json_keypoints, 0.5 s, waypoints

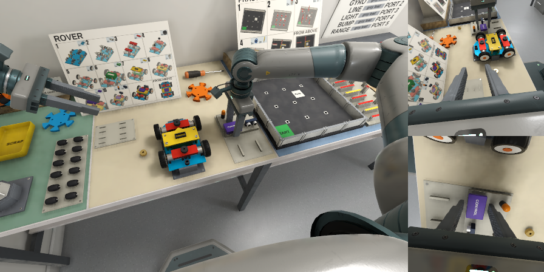R 541 -253 27, 0 0 -100, 100 1 0, 61. L 612 178 188, 0 -78 -62, -100 0 0, 46. Base. Camera 127 -20 585, 57 -17 -80, -27 -96 0
{"right": {"points": [540.7, -253.2, 146.6, 499.8, -253.3, 26.6, 581.3, -252.6, 26.5]}, "left": {"points": [612.2, 271.8, 262.6, 579.3, 177.6, 188.2, 645.1, 177.7, 188.1]}, "base": [0.0, 0.0, 0.000]}

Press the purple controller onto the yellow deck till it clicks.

{"right": {"points": [541.3, -252.8, 146.5, 514.5, -252.7, 26.6, 567.4, -252.3, 26.4]}, "left": {"points": [612.3, 271.9, 262.6, 579.3, 177.7, 188.3, 645.1, 177.8, 188.0]}, "base": [0.0, 0.1, 0.000]}
